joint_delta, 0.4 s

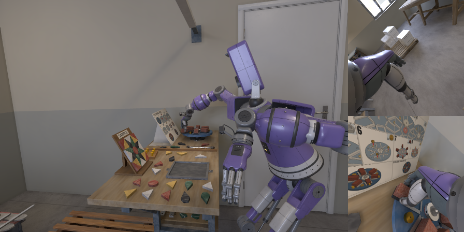R joints 28 112 -38 76 83 -44 76, 344 -741 93, 0 0 -100, 17 -98 0, 27, tips 15 24 124, 24 67 125, 7 67 125, -10 43 56. L joints 132 91 -94 129 59 -95 84, 415 423 158, 0 0 -100, -64 -77 0, 96, tips 15 12 123, 21 -106 124, 4 -106 125, -13 -107 122. Torso joints 397. Base. Camera 662 984 480, -13 -98 -15, -99 14 -5

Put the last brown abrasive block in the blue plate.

R517512465511505514500486t502523493i498488496m499489496r500500500 B500500500
